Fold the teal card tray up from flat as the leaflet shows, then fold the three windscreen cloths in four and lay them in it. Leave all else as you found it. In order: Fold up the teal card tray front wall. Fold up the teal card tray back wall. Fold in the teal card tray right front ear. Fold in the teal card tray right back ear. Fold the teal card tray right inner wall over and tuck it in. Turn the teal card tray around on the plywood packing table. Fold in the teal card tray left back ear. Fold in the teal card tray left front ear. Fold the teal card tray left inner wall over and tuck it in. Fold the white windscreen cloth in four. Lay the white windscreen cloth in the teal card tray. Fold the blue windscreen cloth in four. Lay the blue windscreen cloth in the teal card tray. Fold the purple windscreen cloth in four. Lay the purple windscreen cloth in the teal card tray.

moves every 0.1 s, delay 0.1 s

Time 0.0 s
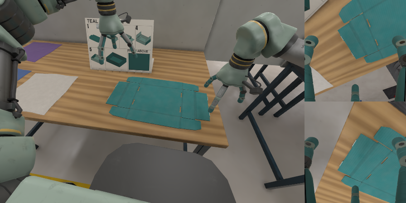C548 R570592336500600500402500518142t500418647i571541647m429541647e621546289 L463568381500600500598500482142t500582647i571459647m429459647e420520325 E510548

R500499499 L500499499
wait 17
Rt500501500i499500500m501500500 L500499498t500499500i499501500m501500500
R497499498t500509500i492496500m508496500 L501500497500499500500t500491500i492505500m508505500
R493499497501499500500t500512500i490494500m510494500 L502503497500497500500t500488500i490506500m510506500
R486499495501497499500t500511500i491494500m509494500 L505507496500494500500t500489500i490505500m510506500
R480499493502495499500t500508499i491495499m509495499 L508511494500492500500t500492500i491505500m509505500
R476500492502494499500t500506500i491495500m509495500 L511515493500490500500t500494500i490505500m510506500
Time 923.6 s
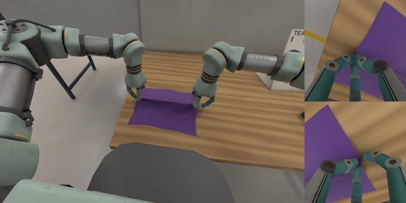C549 R554609341500600500537500407012t500497643i523513647m491510642e610541297 L483607350500600500562500578000t500505647i505496648m491494647e419533324 E509549

R500459499 L500464499
R500457499 L500457499
R500456499 L500455499
R500456499 L500454500
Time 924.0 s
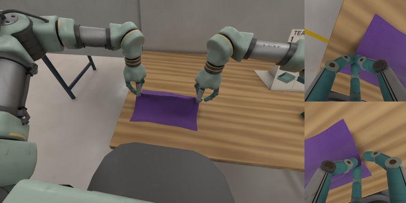C549 R555597341500600500536500407012t500497643i523513647m491510642e609534296 L483597350500600500562500578000t500505647i505497648m491494647e419527323 E509549

R500457502 L500456502
R500458504 L501457505
R501461509 L501461509
R502465513 L502465513
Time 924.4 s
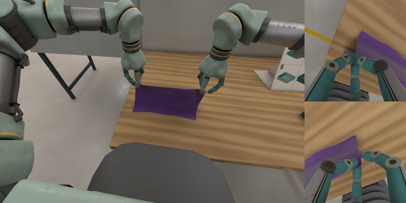C549 R555585342500600500537500407012t500497643i523513647m491510642e608526295 L483584351500600500562500578000t500505647i505496648m491494647e420520321 E509549

R503472516 L502472516
R503479519 L503479519
R503485522 L503485522
R504488525 L504488525
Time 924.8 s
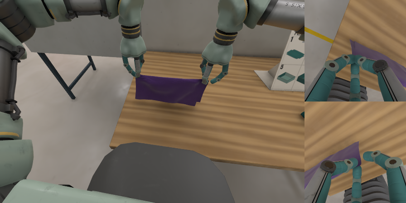C549 R555576347500600500537500407012t500497643i523513647m491510642e604522296 L484576356500600500562500578000t500505647i505496648m491494647e424516320 E509549

R504490529 L504490529
R505491531 L505492532
R505493534 L505494534
R505495534 L505495534
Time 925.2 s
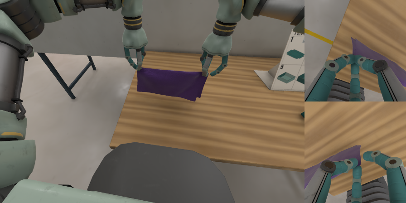C549 R556574355500600500537500407012t500497643i523513647m491510642e598520299 L485573365500600499562500578000t500505647i505496648m491494647e431515322 E509549

R504496530 L504496529
R503497523 L503497523
R502498513 L501498513
hold
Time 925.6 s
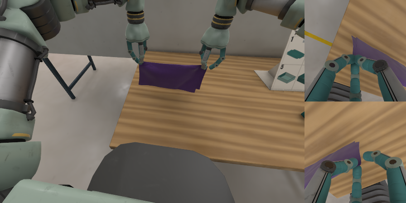C549 R558573365500600500537500407012t500497643i523513647m491510642e591520303 L487572374500600499562500578000t500505647i505496648m491494647e438516323 E509549

L500498501501500500500
hold
L500499499
R500499499
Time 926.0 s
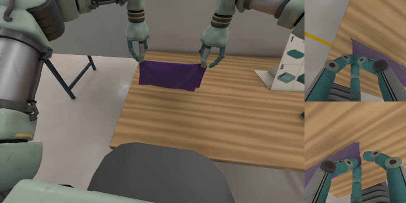C549 R558573366500600500537500407012t500497643i523513647m491510642e591520303 L487572376500600500562500578000t500505647i505496648m491494647e438516323 E509549

hold
hold
hold
hold
